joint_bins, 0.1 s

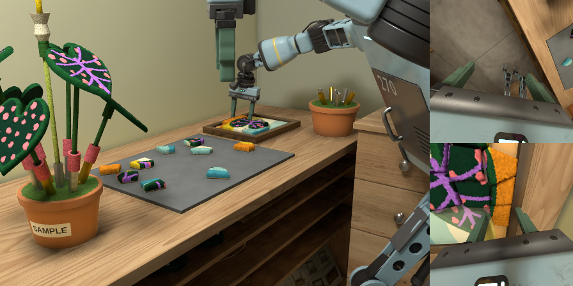R joints 82 82 -79 56 -80 62 -94, 388 -754 37, 11 -6 -99, 90 -42 13, 60. L joints 129 48 -75 90 100 -115 45, 512 305 373, -1 -1 -100, 0 -100 1, 110. Torso joints 414. Base. Camera 553 1019 470, -3 -96 -29, -100 4 -2

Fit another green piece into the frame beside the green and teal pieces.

129 129 129 130 127 130 129 138 128 128 128 128 128 128 128 255 128 128 128 128
